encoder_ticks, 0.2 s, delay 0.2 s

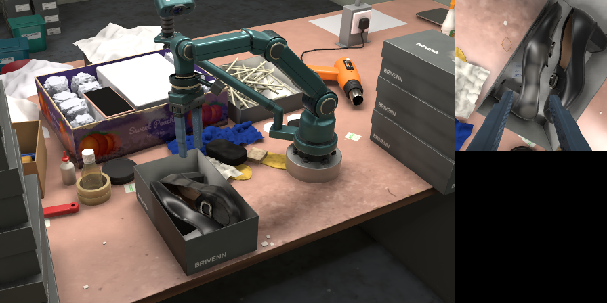R joints 48 36 55 10 88 58, 237 -259 161, 15 10 -98, 95 -28 11, 48. Camera 1236 119 850, -80 -23 -55, -28 96 1
2589,2456,2671,2162,3048,2710,48

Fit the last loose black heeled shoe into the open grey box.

2595,2466,2599,2162,3112,2715,48
